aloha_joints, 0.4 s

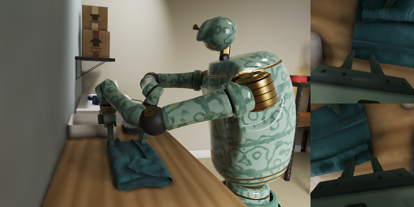R joints 104 24 -96 120 -138 102 54, 459 -43 24, 18 5 -98, 21 -98 -1, 42. L joints 84 -3 -57 63 111 -141 -59, 586 -15 23, -9 -1 -100, -20 98 1, 42. Torso joints 160. Base. Camera 448 906 337, -4 -99 -16, -100 3 5
[1.466, -0.056, -0.989, 1.104, 1.936, -2.452, -1.028, 0.38, 1.819, 0.413, -1.668, 2.092, -2.414, 1.772, 0.940, 0.39, 0.160, 0.000, 0.000, 0.000]

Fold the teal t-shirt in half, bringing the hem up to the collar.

[1.448, -0.062, -0.982, 1.091, 1.894, -2.430, -1.060, 0.38, 1.802, 0.405, -1.680, 2.083, -2.430, 1.760, 0.948, 0.39, 0.160, 0.000, 0.000, 0.000]
